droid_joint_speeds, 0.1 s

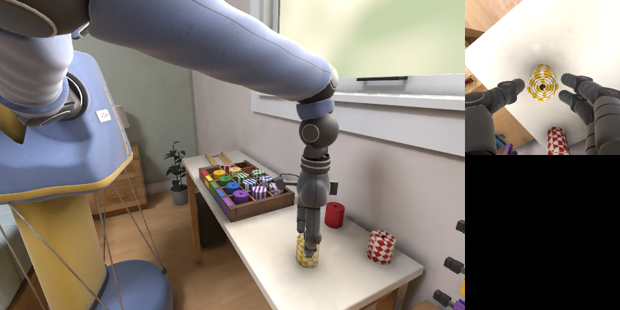R joints 117 56 -128 97 -73 12 60, 757 -504 71, -1 0 -100, 36 93 0, 57, tips 0 -40 177, 15 39 178, -15 39 178. Torso joints 587. Base. Camera 530 -929 434, 11 94 -31, 99 -12 -3

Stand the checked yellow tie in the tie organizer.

[0.00, -0.01, -0.04, 0.00, 0.04, 0.00, 0.01, 0.62, 0.000, 0.000, 0.000, 0.000, 0.000, 0.000, 0.000, 0.000, 0.000, 0.005, 0.000, 0.000, 0.00]
